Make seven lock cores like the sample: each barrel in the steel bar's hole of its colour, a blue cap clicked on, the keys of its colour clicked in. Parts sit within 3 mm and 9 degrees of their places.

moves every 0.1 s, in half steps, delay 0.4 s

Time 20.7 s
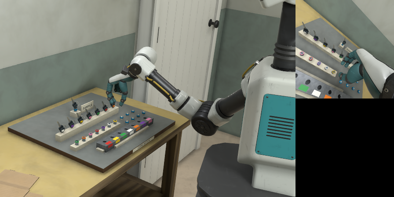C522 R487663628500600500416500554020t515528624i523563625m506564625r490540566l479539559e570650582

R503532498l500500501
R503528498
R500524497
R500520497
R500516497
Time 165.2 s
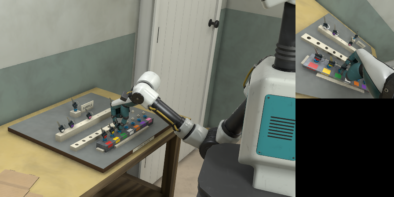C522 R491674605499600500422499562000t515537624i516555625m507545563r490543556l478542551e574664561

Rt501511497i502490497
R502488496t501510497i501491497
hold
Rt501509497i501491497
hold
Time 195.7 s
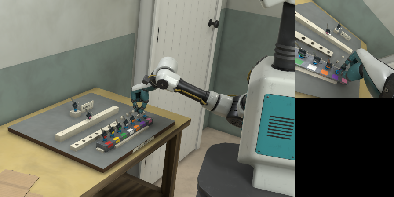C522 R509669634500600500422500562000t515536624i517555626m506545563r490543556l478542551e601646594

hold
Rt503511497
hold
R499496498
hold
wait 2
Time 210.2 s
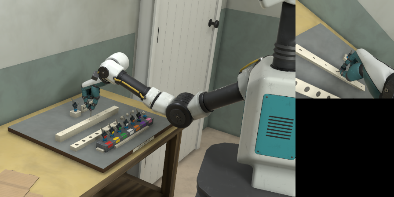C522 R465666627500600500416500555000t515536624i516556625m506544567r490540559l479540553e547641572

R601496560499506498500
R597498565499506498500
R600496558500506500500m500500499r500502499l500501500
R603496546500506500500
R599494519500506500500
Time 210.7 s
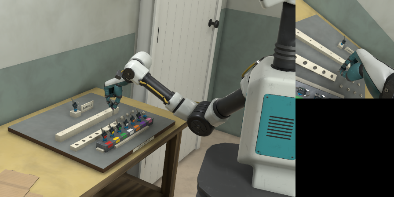C522 R488665635500600500419500558000t515536624i516556625m506545563r490541556l478541551e571649583

R586494496
R555500484500502500500
R525504487
R504506492
R500504497
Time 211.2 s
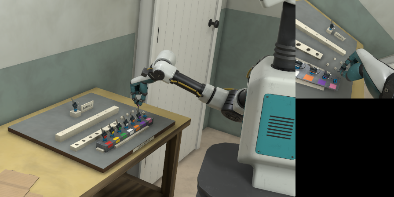C522 R514665644500600501421500562000t515536624i516556625m506545563r490543556l478542551e604638600

R499504498
R502502499
R500502497
R502502499
R499506498
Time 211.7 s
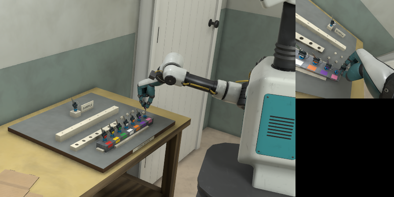C522 R515667643500600500422500562000t515536624i516556625m506545563r490543556l478542551e610635602

R499506498
hold
R500498497500500500500
hold
hold
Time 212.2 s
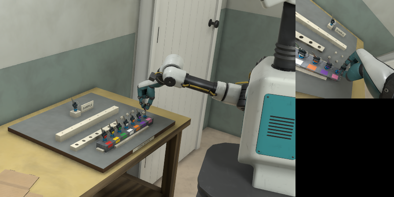C522 R515669643500600500422500562000t515536624i516556625m506545563r490543556l478542551e609636601

hold
Rt503512496
hold
R499496498
hold
hold
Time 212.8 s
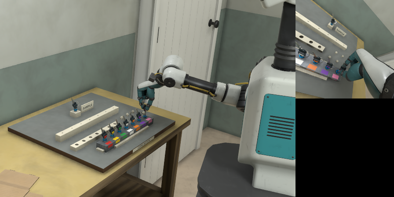C522 R515669643500600500422500562000t515536624i516556625m506545563r490543556l478542551e609636601

hold
R502504496t502518494i503483494m500500501r500500501
R505512496t502522491i504479491
R505516496i504478490
R502516496t503523491i504477490r500500499
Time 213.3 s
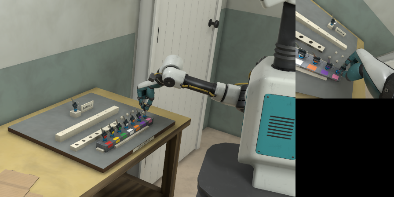C522 R515669643500600500422500562000t516536624i516556625m506545563r490543556l478542551e609637601

R500516497m500500499
R500516497
R500514497
R503518498
R502522499
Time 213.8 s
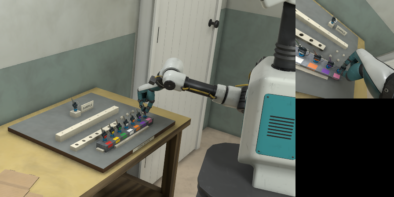C522 R515674643500600500422500562000t515537624i517555626m506545563r490543556l478542551e610639600

R502524499
hold
R503522498
hold
hold
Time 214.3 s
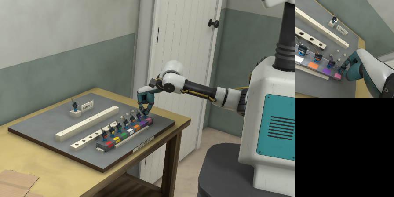C522 R515674643499600501422499562000t515537624i517555626m506545562r490543556l478542551e609640599

R503508498t502518494i502481492
R503496498t502515495i502484493
R502490499t501513496i501486495
R500484497t501511496i500488495
Rt501511497i500489496
R501488494t501510497i501490496
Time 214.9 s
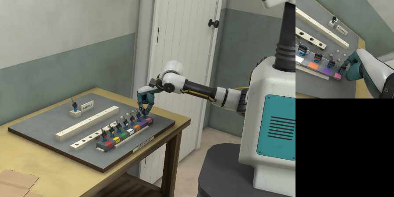C522 R515674643500600501422500562000t515536624i518555626m506545562r490543556l478542551e609639599

Rt501509497i502491497
hold
hold
Ri501492497m500500501
Rr500500501
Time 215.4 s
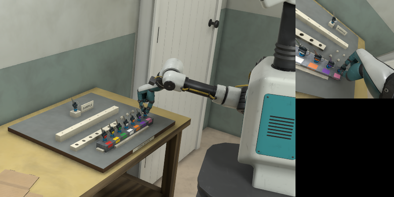C522 R515672643500600500422500562000t515535624i516556626m506545562r490543556l478542551e610638600

Rt501508498
R500502497
R500508497l501499501
R500510497
hold
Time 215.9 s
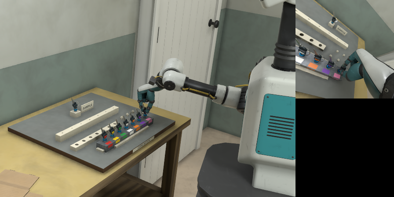C522 R515672643500600500422500562000t515536624i517556626m506545563r490543556l478542551e610638600

Rm500499501
R502498499
hold
R502498499500496500500
R500498497500482500500
R500498497500474500500
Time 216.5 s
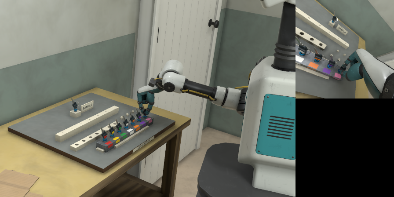C522 R515674643500600500422500562000t515535625i517556626m506544564r490543557l479541552e610639599

R500498497500480500500
R500498497
hold
hold
R500498497500512500500
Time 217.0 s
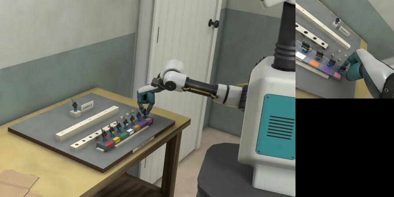C522 R515674643500600500414500552000t515535625i517556626m506544564r490543557l479541552e612635602

R500498500500522500500t500508498i501492498
R499498498500518500500
hold
hold
R502498499
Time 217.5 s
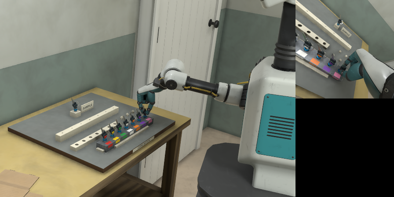C522 R515674643500600500418500557000t515536624i517556626m506544564r490543557l479541552e611637601

hold
Rt500504499i500496499
Rt500499500i500499500
Rt500498500i500502500
Rt500496500i500504500
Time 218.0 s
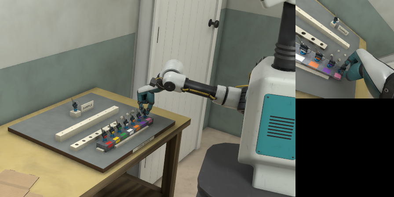C522 R515674643500600500420500560000t514535625i516556626m506544564r490543557l479541552e610638600

Rt501490500i499511499m500500502r500499502l500499502
Rt501480500i499522499r500498503
Rt501471499i499530499m500499507r500499502l500499505
Rt501469499i500534499r500497504
Rt500474498i500525498m500500506
Ri500514498r500498503l500500502
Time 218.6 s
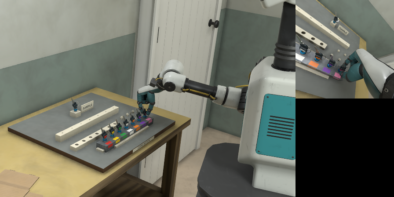C522 R516674643500600500420500560012t514527625i516564626m506544565r490542558l478540553e610638600

Rr500500502
Rm500500501
Rr500501501l501500501
Rr500501501
Rr500501501
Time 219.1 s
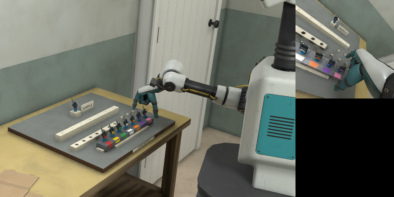C522 R516674643500600500420500560071t515488623i515605624m506544573r490539563l478540558e610638600

Rr500501501
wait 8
R500490497
R500482497
R500466497
R500446497
R500424500
R500410507500498500500
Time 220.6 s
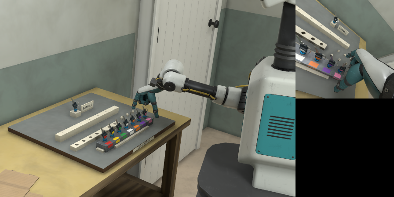C522 R516673643500600500420500560072t515488623i515606624m506543574r490540566l479540559e610637601

R501410522500494500500
R504422539500490500500
R505442544500490500500
R503466530500492500500
R501484512
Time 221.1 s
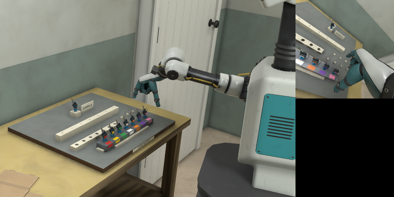C522 R516657644500600500419500559072t515488623i515606624m506543574r490540566l479540559e612623608

R500492500
hold
hold
hold
hold
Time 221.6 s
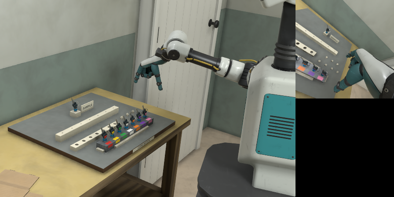C522 R516648652500600500416500554072t515488623i515606624m506543574r490540566l479540559e611618610

hold
hold
hold
hold
hold
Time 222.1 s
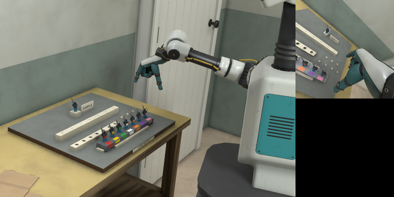C522 R516647652500600500416500554072t515488623i515606624m506543574r490540566l479540559e610618610

hold
hold
hold
hold
hold
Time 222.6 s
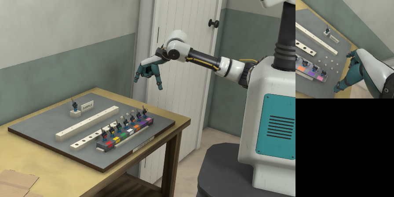C522 R516647652500600500416500554072t515488623i515606624m506543574r490540566l479540559e610618610

done
